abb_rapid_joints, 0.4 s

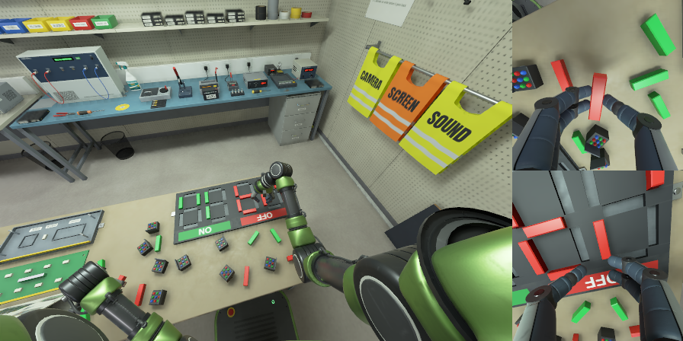R joints -2 13 95 40 -99 107, 547 -134 857, 0 0 -100, -10 -100 0, 30, tips 0 -24 145, 12 23 147, -12 23 146. L joints 48 -15 127 -13 -74 -161, 290 487 862, 0 1 -100, 38 92 1, 13, tips 0 14 145, 12 -15 146, -12 -16 146. Torso joints 624. Base. Camera 109 -14 1626, 63 -12 -76, -19 -98 0
T_ROB_R: MoveAbsJ [-2.0,13.2,95.1,40.2,-99.2,107.5], vmax, fine, tool0;
T_ROB_R: g_MoveTo 30.0;
T_ROB_R: Set_thumb [0.0,-24.1,145.3];
T_ROB_R: Set_index [11.5,23.2,146.8];
T_ROB_R: Set_middle [-11.5,22.8,146.4];
T_ROB_L: MoveAbsJ [47.7,-15.4,127.1,-13.4,-73.5,-160.8], vmax, fine, tool0;
T_ROB_L: g_MoveTo 13.2;
T_ROB_L: Set_thumb [0.0,14.5,144.7];
T_ROB_L: Set_index [11.5,-15.4,146.2];
T_ROB_L: Set_middle [-11.5,-16.2,146.3];
Set_torso [624.0];
Set_base [0.0,0.0,0.0];

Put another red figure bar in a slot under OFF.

T_ROB_R: MoveAbsJ [-8.8,0.2,112.8,32.8,-88.4,129.7], vmax, fine, tool0;
T_ROB_R: g_MoveTo 30.5;
T_ROB_R: Set_thumb [0.0,-24.2,145.2];
T_ROB_R: Set_index [11.5,24.2,146.7];
T_ROB_R: Set_middle [-11.5,22.9,146.3];
T_ROB_L: MoveAbsJ [23.5,-14.6,128.7,-20.5,-79.5,-150.6], vmax, fine, tool0;
T_ROB_L: g_MoveTo 0.2;
T_ROB_L: Set_thumb [0.0,4.0,140.9];
T_ROB_L: Set_index [11.5,-5.8,143.1];
T_ROB_L: Set_middle [-11.5,-7.7,143.7];
Set_base [0.0,-0.1,0.0];
